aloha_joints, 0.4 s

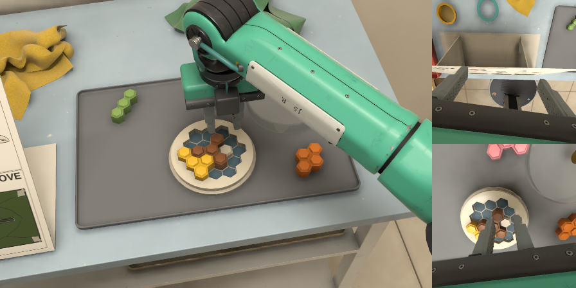R joints 75 36 -73 87 -103 97 40, 662 -207 68, 1 0 -100, 15 -99 0, 29. L joints 113 38 -91 86 108 -105 50, 619 219 332, 0 0 -100, 0 -100 0, 110. Torso joints 555. Camera 202 -207 701, 55 2 -83, -1 -100 -3
[1.977, 0.664, -1.583, 1.504, 1.878, -1.826, 0.878, 1.00, 1.312, 0.625, -1.269, 1.513, -1.799, 1.692, 0.694, 0.26, 0.555]

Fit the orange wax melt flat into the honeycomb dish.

[1.977, 0.663, -1.583, 1.503, 1.878, -1.826, 0.877, 1.00, 1.309, 0.790, -1.254, 1.569, -1.763, 1.685, 0.393, 0.26, 0.555]
